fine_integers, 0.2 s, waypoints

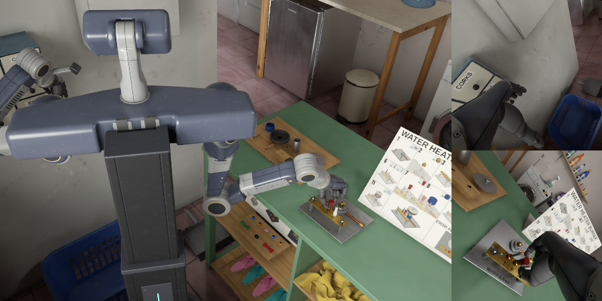R 61 -581 95, -17 -16 -97, 48 -87 6, 15, tips 15 26 124, 15 68 126, 7 44 69, -10 41 61, -22 40 55. L 402 260 339, 0 0 -100, -100 0 0, 96, tips 15 12 123, 21 -106 124, 4 -106 125, -13 -107 122, -28 -102 104. Base. Camera -824 -51 1102, 76 -15 -64, -17 -98 2
6127,-58095,9530,29148,7436,-3071,1467,1472,2622,12394,1476,6817,12583,654,4361,6859,-1033,4112,6111,-2187,3992,5518,40198,25965,33851,22199,-22192,-24,9600,1507,1207,12306,2107,-10567,12423,400,-10621,12529,-1252,-10689,12154,-2766,-10153,10376,0,0,0

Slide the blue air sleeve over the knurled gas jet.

6127,-58103,9537,29144,7434,-3071,1476,1484,2576,12396,1466,6809,12578,649,4395,7102,-1041,4120,6294,-2194,4000,5700,40192,25979,33847,22200,-22193,-12,9600,1508,1202,12308,2107,-10567,12423,400,-10621,12529,-1252,-10689,12154,-2812,-10438,10221,-7,2,-2
